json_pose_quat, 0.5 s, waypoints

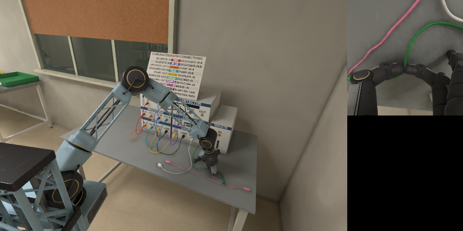R 492 -615 10, 24 -17 -96, 89 43 15, 0, tips 0 -12 158, 30 96 175, 0 5 160, -30 93 177. Base. Camera -340 -492 774, 88 13 -45, 16 -99 4
{"arm": {"position": [0.492, -0.615, 0.010], "rotation": [0.147, 0.532, 0.834, -0.005], "gripper": 0.000, "thumb": [0.000, -0.012, 0.158], "index": [0.030, 0.096, 0.175], "middle": [0.000, 0.005, 0.160], "ring": [-0.030, 0.093, 0.177]}, "base": [0.000, 0.000, 0.000]}

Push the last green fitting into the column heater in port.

{"arm": {"position": [0.518, -0.648, 0.009], "rotation": [0.143, 0.580, 0.801, -0.024], "thumb": [0.000, 0.004, 0.148], "index": [0.030, 0.094, 0.176], "middle": [0.000, -0.019, 0.142], "ring": [-0.030, 0.094, 0.176]}}
